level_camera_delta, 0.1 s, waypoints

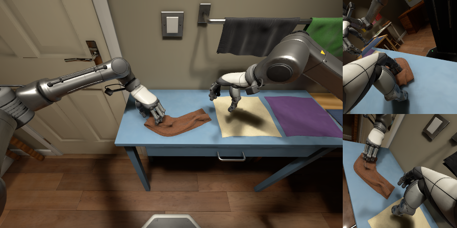R 190 377 395, 0 100 0, -57 0 82, 64, tips 12 11 134, 25 91 135, 6 92 136, -11 91 131. L -93 488 411, 7 100 -5, -87 9 49, 60, tips 12 -13 134, 25 -88 136, 7 -89 135, -11 -89 132. Base. Head 0 48. Camera 1330, 0 75 67, 100 0 0

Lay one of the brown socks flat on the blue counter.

R500500500500500500501t500500500i500501500m500500500r500500500 L501504500500500500499t500500500i500500500m500500500r500500500 B500501501 E499497
